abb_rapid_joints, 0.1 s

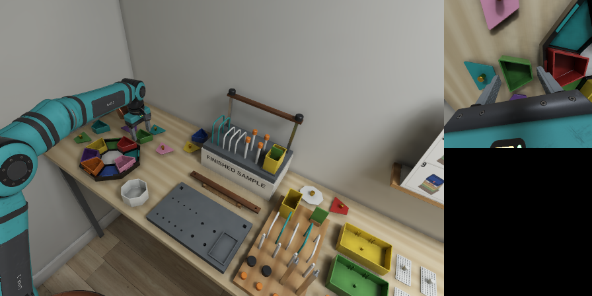R joints 5 21 85 0 74 -71, 853 -75 43, 0 0 -100, -91 41 0, 76. Base. Camera 45 -512 764, 73 5 -68, 13 -99 7
MoveAbsJ [5.4,20.8,85.4,-0.2,73.8,-71.3], vmax, fine, tool0;
g_MoveTo 75.9;
Set_base [0.0,0.0,0.0];

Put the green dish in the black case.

MoveAbsJ [5.3,21.0,86.3,-0.2,72.6,-71.3], vmax, fine, tool0;
